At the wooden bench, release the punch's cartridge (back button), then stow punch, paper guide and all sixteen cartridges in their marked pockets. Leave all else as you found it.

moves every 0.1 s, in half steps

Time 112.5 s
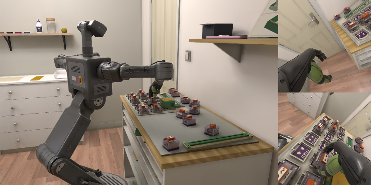C515 R524602607492599487476511596053t515512624i524580625m506580625r490543556l478542551e532540516 L434584726501600500408501461060t515491625i524416625m507416626r490459566l479461559e339546698

R497508498500498500500
R497510498
R497506501
R501504503503498499500
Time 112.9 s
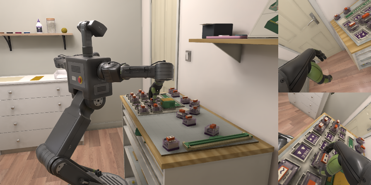C515 R523603607492599487475511596053t515512624i524580625m506580625r490543556l478542551e532541517 L434584726501600500408501461060t515491625i524416625m507416626r490459566l479461559e339546698

R503504506
R502506501506500497500
R499508495510502494500
R494510490518502489500
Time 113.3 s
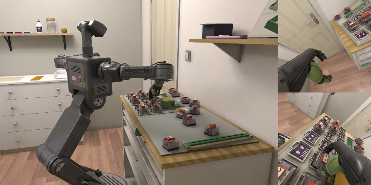C515 R524605607494599491475507597053t515512624i524580625m506579625r490543556l478542551e532542515 L434584726501600500408501461060t515491625i524416625m507416626r490459566l479461559e339546698

R491510488521500487500
R493504492514500492500
R498500496
hold
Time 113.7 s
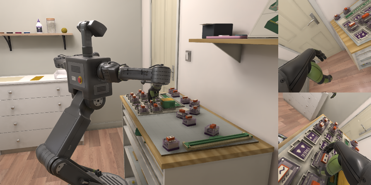C515 R523607606500600501475499597053t515512624i524580625m506579625r490543556l478542551e528544510 L434584726501600500408501461060t515491625i524416625m507416626r490459566l479461559e339546698

hold
hold
hold
R499500497t500511499i500495500m500494499
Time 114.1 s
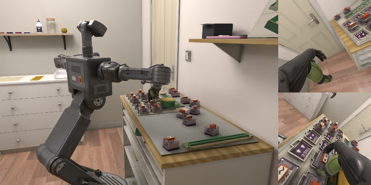C515 R523607606500600501475499597053t515512624i524580625m506579625r490543556l478542551e528544510 L434584726501600500408501461060t515491625i524416625m507416626r490459566l479461559e339546698

Rt501500500i500499500m500499500
Rt500498500i500502500m500502500
R500494500t500496500i500504500m500504500
R501480498500502500500t500493500i500509500m500509500r500499502l500499501
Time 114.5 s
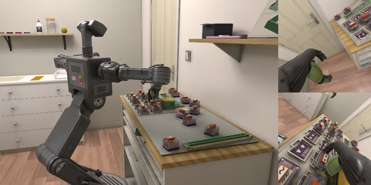C515 R523606606500600501475499597060t515508624i524583625m506583625r490543556l478542551e528544510 L434584726501600500408501461060t515491625i524416625m507416626r490459566l479461559e339546698

R504466493500504500500t500494500i500507500r500497503l501497503
R514450476500512500500t500498500r500498506l501498505
R524442458500522500500m500501500r500499504l500499503
R535450444500530500500l500500502
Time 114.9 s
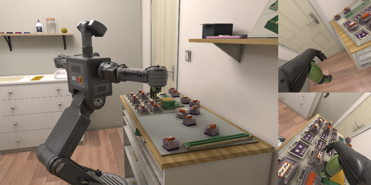C515 R527596600500600501487499599070t515504624i524589625m506589625r490540562l478539555e523545503 L434584726501600500408501461060t515491625i524416625m507416626r490459566l479461559e339546698

R538466437500534500500r500500502l500500502
R542480434500536500500
R542490434500536500500r500500502l501500502e443532454
R542494434498536499500r500500502l501500502e447536463
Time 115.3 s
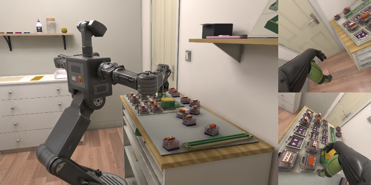C515 R536593586501600502514498599069t515505624i524589625m506589625r490540564l479539558e511551492 L434584726501600500408501461060t515491625i524416625m507416626r490459566l479461559e339546698

R542498434498536499500r500500502
R542498434500536500500r500500502l500500501
R542500434500536500500l500500501
R542500434500536500500
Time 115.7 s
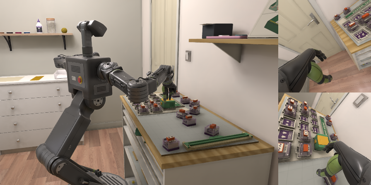C515 R545593572501600502540498592069t515505624i524589625m506589625r490540566l479539559e500557485 L434584726501600500408501461060t515491625i524416625m507416626r490459566l479461559e339546698

R544498435497536501500e465520485
R544498435497538501500
R544498435500538500500
R541500436500536500500
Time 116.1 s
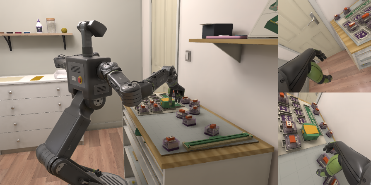C515 R554592558500600502563498577069t515505624i524589625m506589625r490540566l479539560e493561483 L434584726501600500408501461060t515491625i524416625m507416626r490459566l479461559e339546698

R542500434498536499500
R544500435498536499500e481508494
R544502435500536500500e484510496
R543506437500536500500e488508498
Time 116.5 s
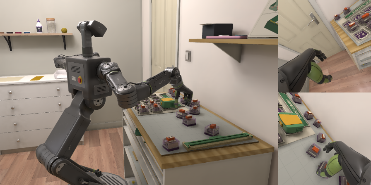C515 R563593543500600502582499558069t515505624i524589625m506589625r490540566l479539560e488562481 L434584726501600500408501461060t515491625i524416625m507416626r490459566l479461559e339546698

R539510440498534499500
R533514450498528499500
R525518461500522500500
R517518475500514500500
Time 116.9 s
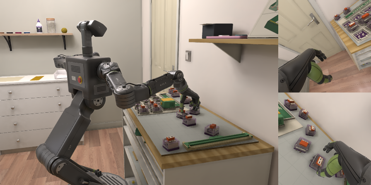C515 R570596533500600502591499541069t515505624i524589625m506589625r490540566l479539560e486562481 L434584726501600500408501461060t515491625i524416625m507416626r490459566l479461559e339545698

R509516489498508499500
R504510498
hold
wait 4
R501500503
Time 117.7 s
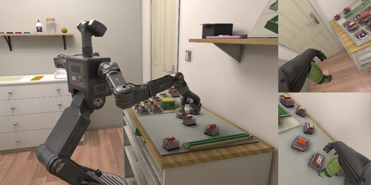C515 R570598532501600501592499539069t515505624i524589625m506589625r490540566l479539560e486562480 L434584726501600500408501461060t515491625i524416625m507416626r490459566l479461559e339545698

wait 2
R499498502
hold
R499500502
R500512500
R499524502e497508501
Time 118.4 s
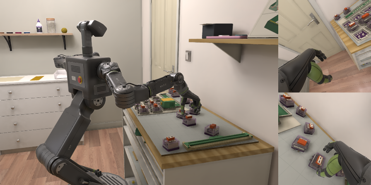C515 R570600533501600501592499539069t515505624i524589625m506589625r490540566l479539560e486562480 L434584726501600500408501461060t515491625i524416625m507416626r490459566l479461559e339545698

R501534503e497510501
R501536503e496508500
R500530500
R500522500
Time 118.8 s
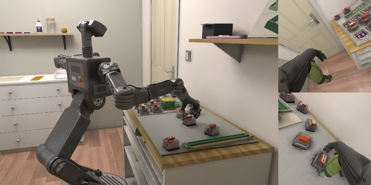C515 R570606533501600501592499539069t515505624i524589625m506589625r490540566l479539560e485564480 L434584726501600500408501461060t515491625i524416625m507416626r490459566l479461559e339546698

R500512500
hold
hold
R500498500500498500500t500506500i500494500m500494500
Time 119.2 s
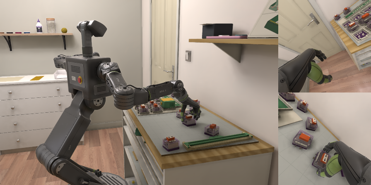C515 R570608533501600501592499539069t515505624i524589625m506589625r490540566l479539560e485564480 L434584726501600500408501461060t515491625i524416625m507416626r490459566l479461559e339546698

Rt500504500i500498500m500498500
R500498500500496500500t501515499i499493500m500493499r500500498l500500498
Rt500505500i500495500m500495500r499500500l501500500
R501500503500496500500t500499500i500495500m500495500r500500501
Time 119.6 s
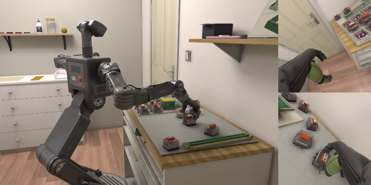C515 R570608533501600501591499541056t516512624i524583625m506583625r490540566l479539559e485564480 L434584726501600500408501461060t515491625i524416625m507416626r490459566l479461559e339546698

R501498503t500507500r500500501l500500501
R499498502500496500500t501523496i499491499m500492498r500500497l500501498
R499494502500496500500t503536491i499485498m500486496l500500497
R501478503t503536491i499484498m500484496r500500497l501500497
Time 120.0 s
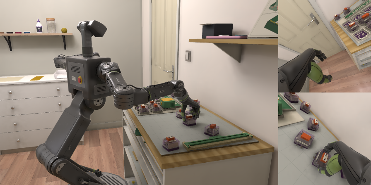C515 R570608533501600501590499544052t516515624i524582625m506582625r490540563l479539557e485563480 L434584726501600500408501461060t515491625i524416625m507416626r490459566l479461559e339546698

R501458510500496500500t502533492i499482498m500483496r500500497l501501498
R498438531502492501500t502530493i499483498m500484496r500500497l501501498e522492506
R496424555501488503500t502526494i499486498m499487497r500500497l500500498e540488511
R495432580499482502500t502522496i499489499m499489498r500500497l500500498e555482517
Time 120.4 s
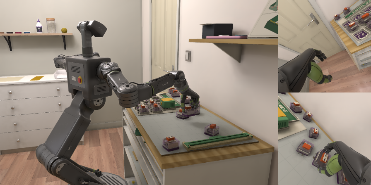C515 R570597539500600502588499548052t515514624i524582625m507582625r490540560l479540555e490561481 L434584726501600500408501461060t515491625i524416625m507416626r490459566l479461559e339546698

R494450598499478502500t502519497i499490499m499491498l500500498e562474521
R491468608501476503500t501516498i499491500m500492499r500501498l500501498e568472530
R488480610502474504500t501515498i499492499r500501498l500501498
R486490609501474503500m500493499
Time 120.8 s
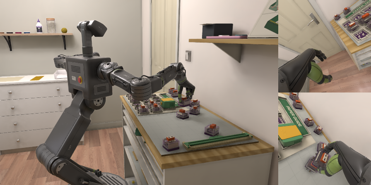C515 R568589561498600502578501563053t516514624i524582626m506582625r490541558l478541552e504556487 L434584726501600500408501461060t515491625i524416625m507416626r490459566l479461559e339546698

R484496608501474503500t501519497i499491499m500491498r500501499l500501499
R481498609501474503500t502522497i499490499m500490498
R481498609501474503500t502523496i499489499m500489498r500501499
R479496610501474503500r499501499
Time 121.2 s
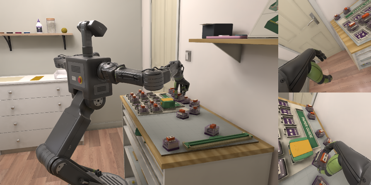C515 R564589587495600500562503579053t516514624i523582625m506581625r490542556l478542551e518547498 L434584726500600500408501461060t515491625i524416625m507416626r490459566l479461559e339546698

R477496609500474504500r499502499
R473496607501474503500
R472498609501474503500e552462583
R469498607501474503500
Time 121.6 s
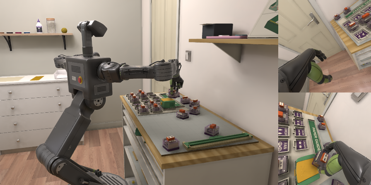C515 R559589610492600499546505589053t516514624i523582625m506581625r490543556l478542551e531540514 L434584726500600500408501461060t515491625i524416625m507416626r490459566l479461559e339546698

R469494607499474502500
R465496605499474502500
R466496603501474503500
R464498604501474503500
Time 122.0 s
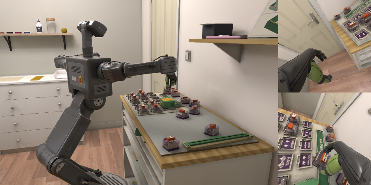C515 R552589633491600496527506596053t516514624i523582625m506581625r490543556l478542551e539535535 L434584726500600500408501461060t515491625i524416625m507416626r490459566l479461559e339546698

R460498602501474503500e517488604
R458496601499474502500e508486606
R458496601499476502500
R456498601499476502500
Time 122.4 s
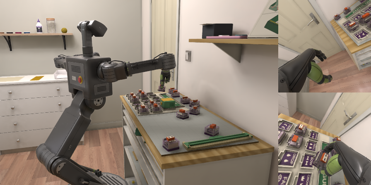C515 R543589656490599492508508599053t516514624i523582625m506581625r490543556l478542551e541533558 L434584726500600500408501461060t515491625i524416625m507416626r490459566l479461559e339546697

R455498599499474502500
R453500598499474502500
R452504597501474503500e471516608
R451514594499476502500e461520609
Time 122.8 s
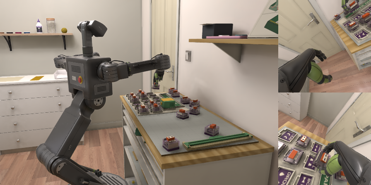C515 R535590675490599490491509599053t516514624i523582625m506581625r490543556l478542551e537537581 L434584726500600500408501461060t515491625i524416625m507416626r490459566l479461559e339546697

R454522589499478502500e452524604
R459534571500482500500e455532587
R471540550500486500500
R484538528500492500500
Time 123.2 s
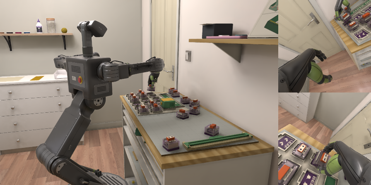C515 R526598692491599487476511596053t516514624i523582625m506581625r490543556l478542551e528543600 L434584727501600500408501461060t515491625i524416625m507416626r490459566l479461559e339546697

R495526509
R500514500
hold
hold
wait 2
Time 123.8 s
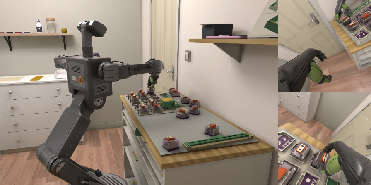C515 R526601693491599487476511597053t516514624i523582625m506581625r490543556l478542551e526546603 L434584726501600500408501461060t515491625i524416625m507416626r490459566l479461559e339546697

R500496496
R500494493
R500494493
hold
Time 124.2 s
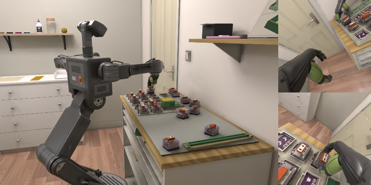C515 R526601692491599487476511597053t516514624i523582625m506581625r490543556l478542551e527546602 L434584726501600500408501461060t515491625i524416625m507416626r490459566l479461559e339546697

R500496496
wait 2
R500500496502498501500
R500504496502496501500
R500508496
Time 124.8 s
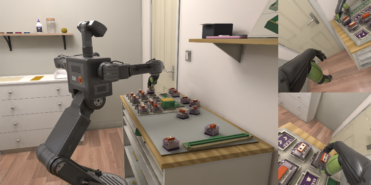C515 R526602692491599487475510596053t516514624i523582625m506581625r490543556l478542551e527546602 L434584726501600500408501461060t515491625i524416625m507416626r490459566l479461559e339546697

R499506497501496498500
R502504501t501522496
R502502504
R503504499505502499500
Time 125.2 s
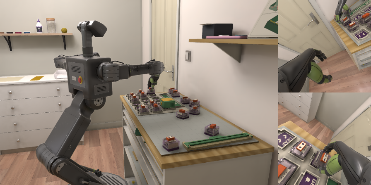C515 R526604693492599488473510596053t516514624i523582625m506581625r490543556l478542551e526548603 L434584726501600500408501461060t515491625i524416625m507416626r490459566l479461559e339546697

R499506495510502494500
R495508488517500491500
R494510487521500487500
R494506487517500491500e521490468
